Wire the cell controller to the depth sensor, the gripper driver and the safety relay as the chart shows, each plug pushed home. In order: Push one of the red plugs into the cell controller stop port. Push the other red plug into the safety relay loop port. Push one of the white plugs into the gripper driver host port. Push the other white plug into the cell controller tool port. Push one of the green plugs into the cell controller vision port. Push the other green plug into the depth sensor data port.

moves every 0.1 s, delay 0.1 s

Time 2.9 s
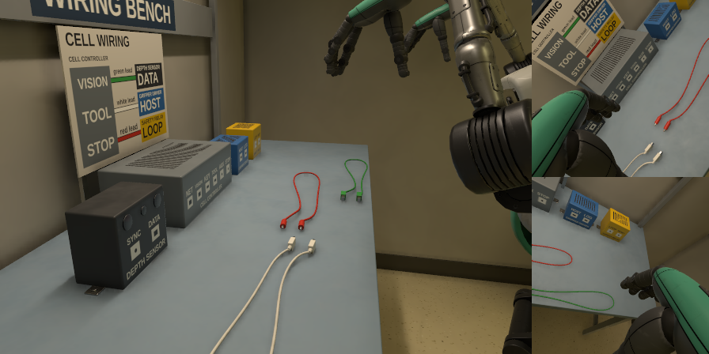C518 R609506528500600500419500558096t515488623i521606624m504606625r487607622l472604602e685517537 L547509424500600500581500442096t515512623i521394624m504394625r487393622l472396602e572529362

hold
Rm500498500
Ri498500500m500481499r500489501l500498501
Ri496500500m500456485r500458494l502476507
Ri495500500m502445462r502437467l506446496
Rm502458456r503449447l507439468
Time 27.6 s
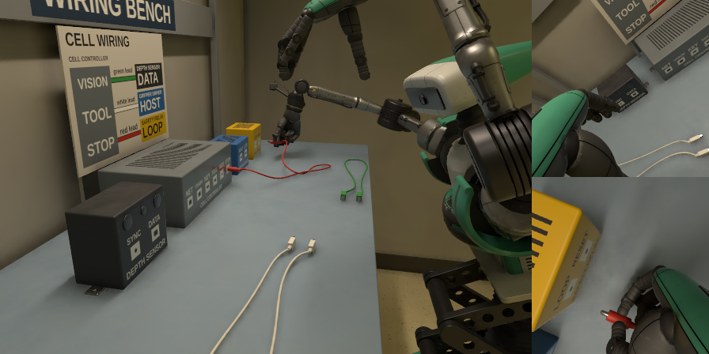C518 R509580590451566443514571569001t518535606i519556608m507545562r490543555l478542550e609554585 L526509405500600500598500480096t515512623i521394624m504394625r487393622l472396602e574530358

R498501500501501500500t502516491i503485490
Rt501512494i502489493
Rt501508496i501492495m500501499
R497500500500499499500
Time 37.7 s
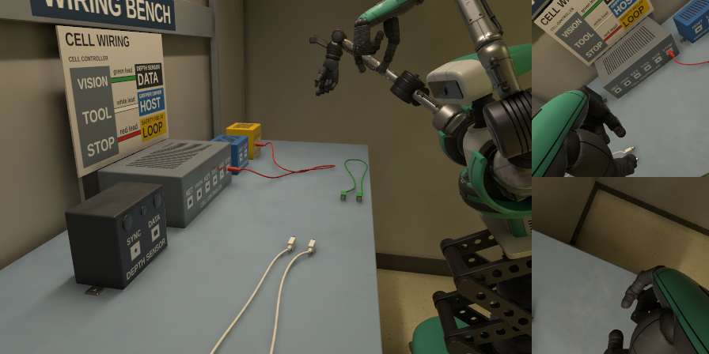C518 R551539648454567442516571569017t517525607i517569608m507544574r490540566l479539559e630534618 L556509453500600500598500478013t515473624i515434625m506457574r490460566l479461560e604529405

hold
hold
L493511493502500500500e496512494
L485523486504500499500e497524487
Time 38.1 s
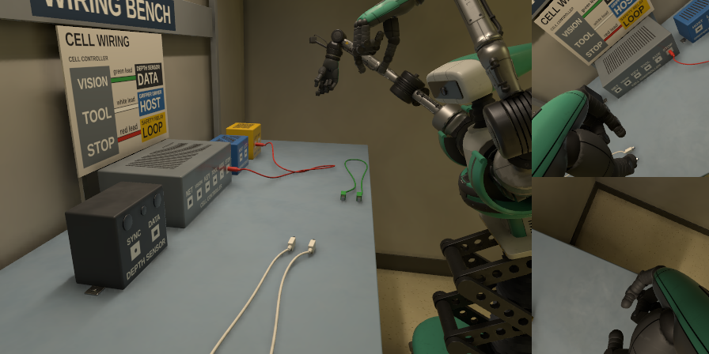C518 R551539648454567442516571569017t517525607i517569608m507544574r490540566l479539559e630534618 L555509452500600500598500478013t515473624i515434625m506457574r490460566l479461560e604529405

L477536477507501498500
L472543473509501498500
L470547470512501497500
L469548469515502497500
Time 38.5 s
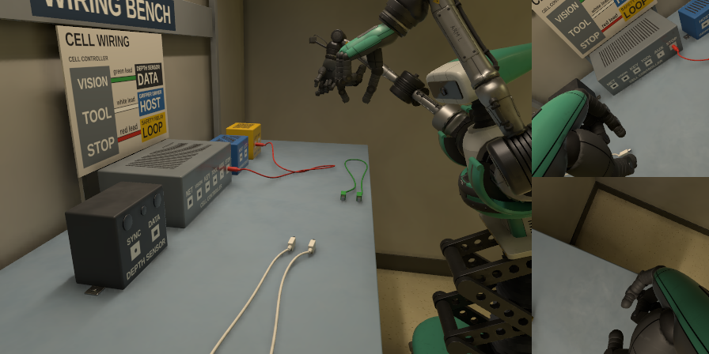C518 R550539648454567442516571569017t517525607i517569608m507544574r490540566l479539559e630534618 L545525443503599511597499477013t515473624i515434625m506457574r490460566l479461560e604541397

L469548469517502497500
L469549469518501496500
L468549469519501495500
L468550469519502495500
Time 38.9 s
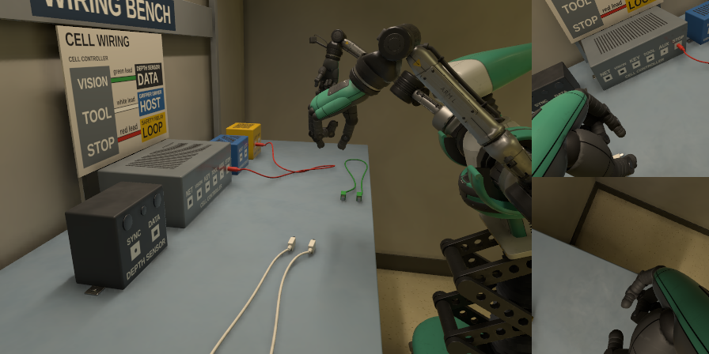C518 R551539648454567442516571569017t517525607i517569608m507544574r490540566l479539559e630534618 L532545431510593535597499474013t515473624i515434625m506457574r490460566l479461560e610555390

L469550469517501496500
L470550470514501497500
L471548472510500498500
L473545476507500498500
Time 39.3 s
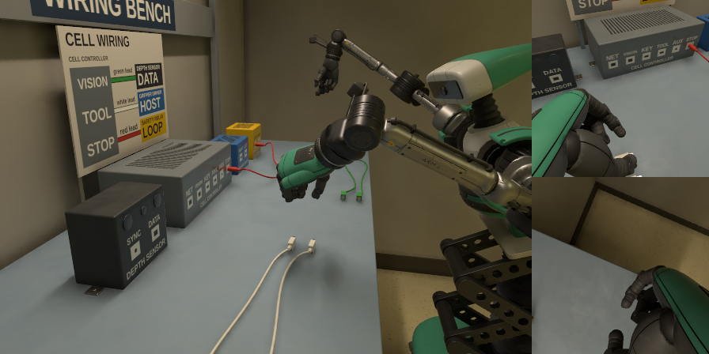C518 R551539648454567442516571569017t517525607i517569608m507544574r490540566l479539559e630534618 L520563421516583553596500471013t515473624i515434625m506457574r490460566l479461560e611560389

L479536481504500499500e485501507
L486527486e489500506
L493513493e494499503
hold
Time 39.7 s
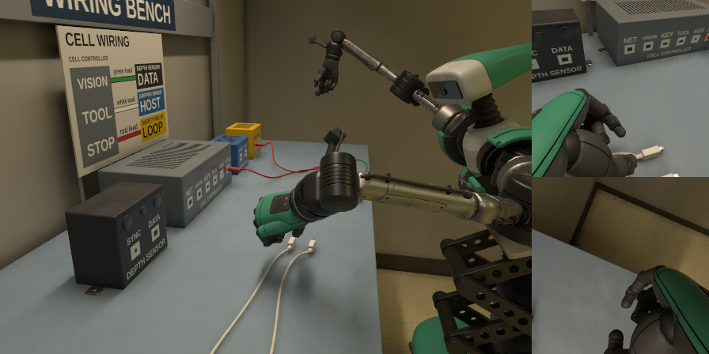C518 R550539648454567442516571569017t517525607i517569608m507544574r490540566l479539559e630534618 L511580412518579559596500471013t515473624i515434625m506457574r490460566l479461560e605561392

L500499500
hold
L501500502
L504502511
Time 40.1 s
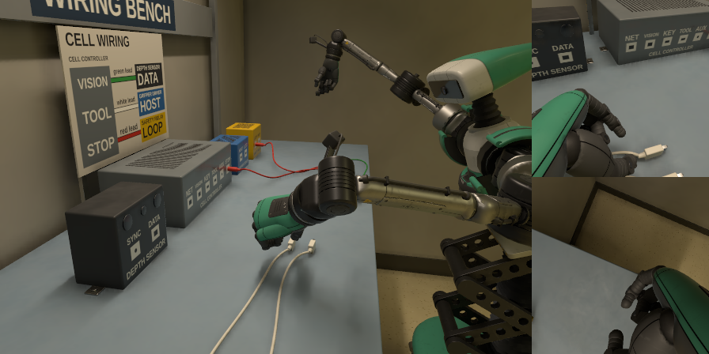C518 R551539648454567442516571569017t517525607i517569608m507544574r490540566l479539559e630533618 L511580412518579559596500471013t515473624i515434625m506457574r490460566l479461560e605561392

L508507521
L510514524
L509520521t500496500i500502500
L506519514t500494500i500504500
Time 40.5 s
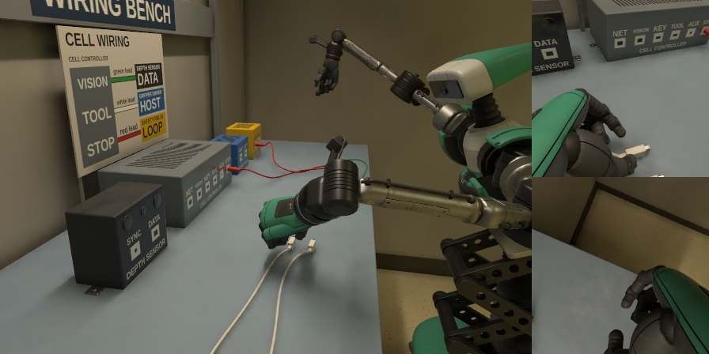C518 R551539648454567442516571569017t517525607i517569608m507544574r490540566l479539559e630533618 L514585420518579559596500471013t515473624i515434625m506457574r490460566l479461560e609563390

L503515507t500494500i500504500
L501508502t500495500i500505500
Lt500495500i500505500
Lt500496500i501505500
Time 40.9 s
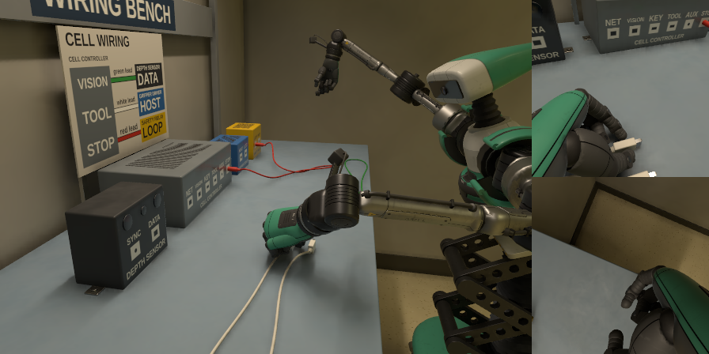C518 R551539648454567442516571569017t517525607i517569608m507544574r490540566l479539559e630533618 L515590423518579559596500471003t515466625i515439625m506457574r490460566l479461560e612564388

Lt500495500i501505500
Lt499499500i500501500
Lt500493498i501506498m500500499r500500499l500500499
L500500500t501488495i502511495m500500497r500500497l501500497
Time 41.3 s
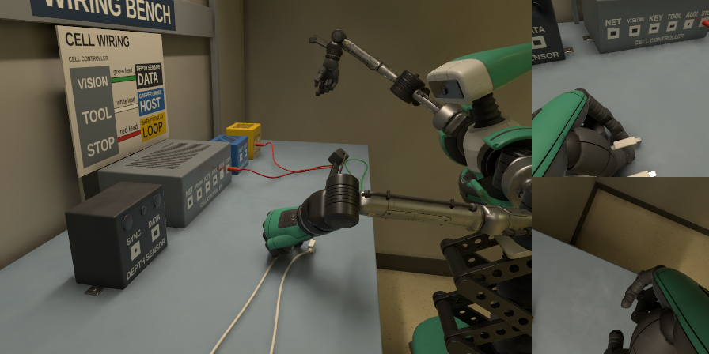C518 R551539648454567442516571569017t517525607i517569608m507544574r490540566l479539559e630533618 L515590423518579559596500471000t516464625i516441626m506457574r490460566l479461560e612564388

Lt501489496i502510496
Lt500494498i501506498m500500497r500500497
L500497500m500500497r500500497l500500497
L500484504m500500497
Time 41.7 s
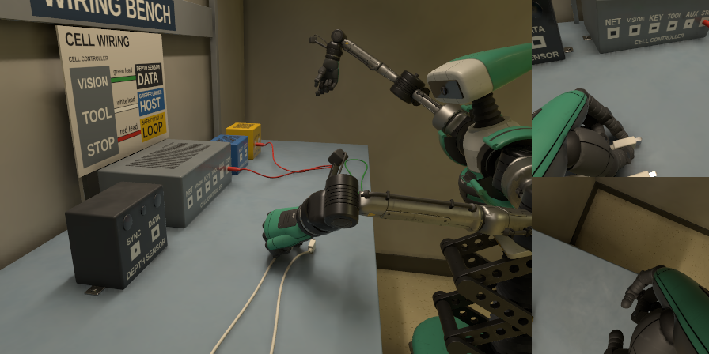C518 R551539648454567442516571569017t517525607i517569608m507544574r490540566l479539559e630534619 L514590423518579559596500471000t516463624i516442625m506457571r490460563l479461557e612564388

L499470510500499499500m500500497r500500497
L498464522499494494500m500500497r500499498l500499498
L497466533498488489500
L495472542497484485500t501493498m500500497r500499498
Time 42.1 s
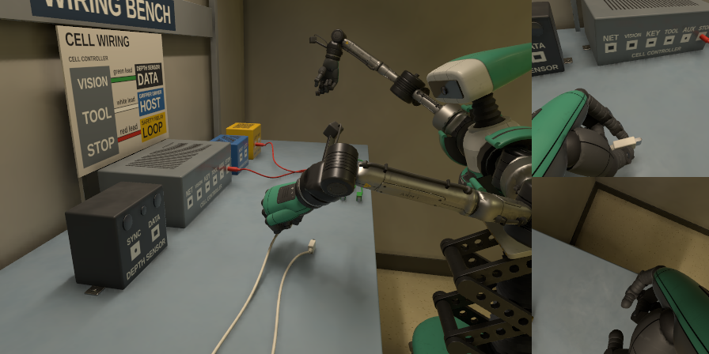C518 R551539648454567442516571569017t517525607i517569608m507544574r490540566l479539559e630533618 L514579429519578559597494477000t515463624i516442625m507456567r490460559l479460554e610562389

L495479548498482482500t501492497i501508497l500499499e480485512
L494486554499480481500t501490497i501510497m500499498r500499498l500499498e477484515
L494490558501479481500t501489496i501511496m500499498e473483518
L494495560502479479500t502488496i502512496l500499499e472486523
